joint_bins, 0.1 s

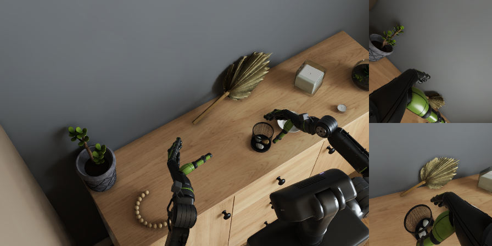R joints -2 47 5 110 61 -48 48, 492 -308 895, 29 69 -66, 92 -39 0, 96, tips 15 -10 123, 21 104 125, 4 104 125, -12 105 122, -28 103 103. L joints 25 26 -11 144 33 -68 116, 440 81 1163, 37 -93 3, -91 -36 18, 96, tips 15 12 123, 21 -106 124, 4 -106 125, -13 -107 122, -28 -104 102. Torso joints 411. Camera -197 469 2373, 50 -28 -82, -53 -85 -3

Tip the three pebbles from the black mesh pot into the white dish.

130 124 123 126 122 130 129 255 128 128 128 128 128 128 128 128 128 128 128 128 128 128 128 128 128 128 128 128 128 128 255 128 128 128 128 128 128 128 128 128 128 128 128 128 128 128 128
